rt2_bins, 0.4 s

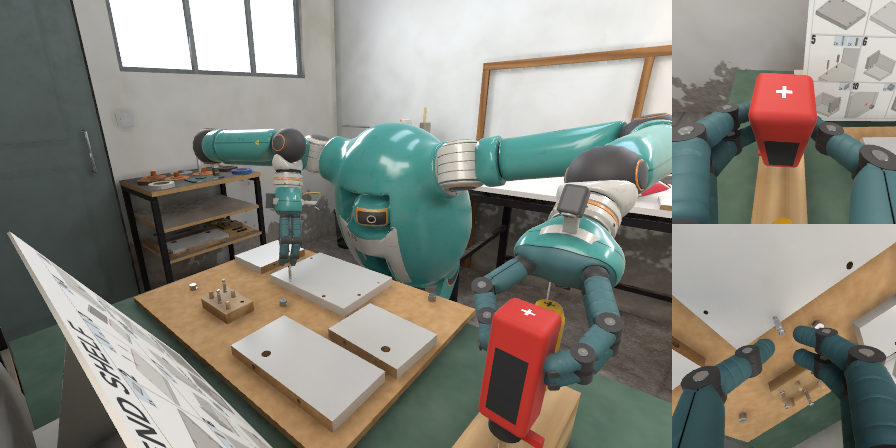R 442 21 88, 25 15 -96, 46 85 25, 15, tips 0 -17 145, 12 16 147, -12 16 146. L 583 510 187, 87 -6 -50, -7 -100 0, 36, tips 0 26 145, 12 -27 146, -12 -27 146. Base. Camera 874 567 391, -69 -64 -32, -67 74 -3

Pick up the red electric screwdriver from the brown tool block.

0 141 128 131 125 124 172 222 128 127 128 128 128 128 128 129 128 128 128 158 128 128 128 213 128 128 128 128 128 128 128 128 128 128 128 128
